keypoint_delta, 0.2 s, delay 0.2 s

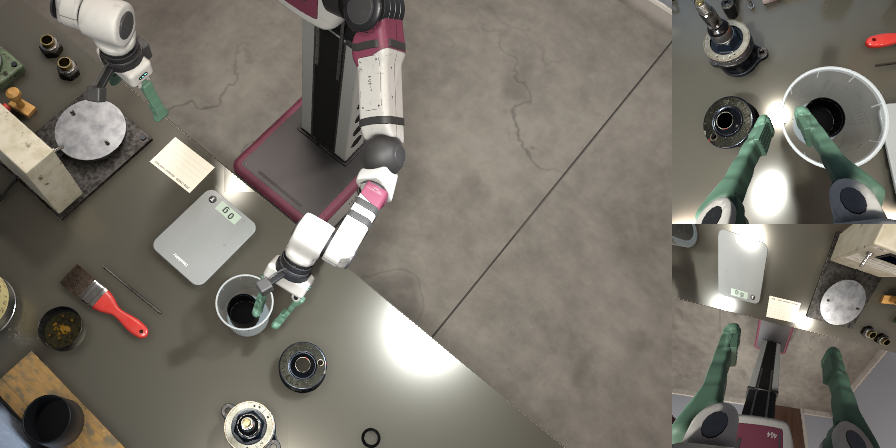R -305 1072 683, 0 100 0, -76 0 65, 100. L -64 1312 339, -38 77 -51, -85 -8 52, 28. Camera 2321, 5 92 38, 100 -5 0

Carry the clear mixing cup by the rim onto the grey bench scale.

R500500500 L499508497519502489482499512
